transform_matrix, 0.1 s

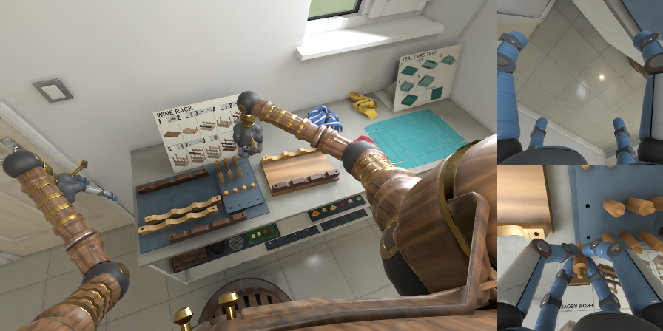R 706 -207 118, 1 1 -100, 74 68 1, 15, tips 0 -17 178, 18 -1 178, 0 17 178, -17 0 178. L 638 480 124, 0 0 -100, 0 -100 0, 195, tips 0 110 179, 110 0 179, 0 -110 179, -110 0 179. Base. Head -18 56. Camera 106 -20 940, 53 -17 -83, -30 -95 0
right matrix: -0.675 0.737 0.008 0.706 0.737 0.675 0.008 -0.207 0.001 0.011 -1.000 0.118; gripper: 0.015; thumb: 0.000 -0.017 0.178; index: 0.018 -0.001 0.178; middle: 0.000 0.017 0.178; ring: -0.017 0.000 0.178
left matrix: 1.000 -0.001 -0.002 0.638 -0.001 -1.000 -0.001 0.480 -0.002 0.001 -1.000 0.124; gripper: 0.195; thumb: 0.000 0.110 0.179; index: 0.110 0.000 0.179; middle: 0.000 -0.110 0.179; ring: -0.110 0.000 0.179
base: 0.000 0.000 0.000
head: -0.307 0.979

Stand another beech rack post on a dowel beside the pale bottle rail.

right matrix: -0.675 0.738 0.001 0.695 0.738 0.675 0.009 -0.249 0.006 0.007 -1.000 0.132; gripper: 0.000; thumb: 0.000 -0.002 0.168; index: -0.006 0.000 0.162; middle: 0.000 -0.007 0.162; ring: 0.007 -0.001 0.162
left matrix: 1.000 0.000 -0.002 0.638 0.000 -1.000 0.001 0.480 -0.002 -0.001 -1.000 0.124
